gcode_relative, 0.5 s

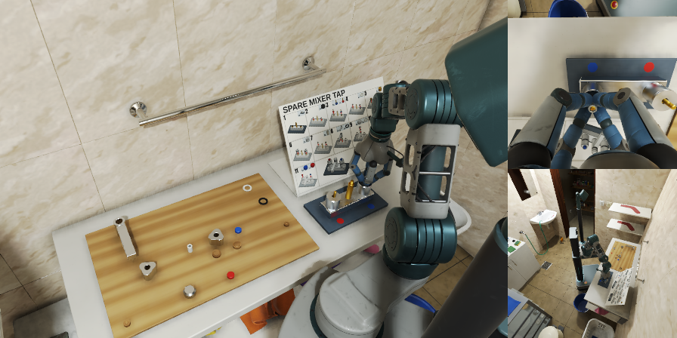R 146 -481 100, 0 0 -100, 98 22 0, 9, tips 0 -13 157, 13 0 157, 0 15 157, -14 0 157. Base. Camera 55 463 916, 34 -66 -67, -88 -47 2

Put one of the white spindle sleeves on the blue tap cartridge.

G91 G1 X0.0 Y0.0 Z0.0 A0.0 B0.0 C0.0 S22.4
M100 (thumb) 0.0 -15.6 4.0
M100 (index) 20.4 0.0 7.0
M100 (middle) 0.0 20.2 6.3
M100 (ring) -20.1 0.0 6.6
